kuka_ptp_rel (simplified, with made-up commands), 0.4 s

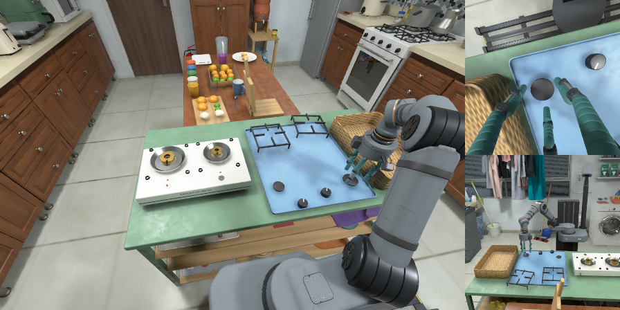R joints 86 -49 35 85 -19 70 -86, 399 -403 42, -1 0 -100, -49 87 1, 71. Torso joints 654. Base. Head -10 47. Camera 19 155 667, 67 -12 -73, -17 -98 0

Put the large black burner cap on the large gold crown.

PTP_REL {A1 0.27, A2 -0.79, A3 1.51, A4 1.34, A5 0.65, A6 -3.56, A7 1.99}
GRIP(51.6)
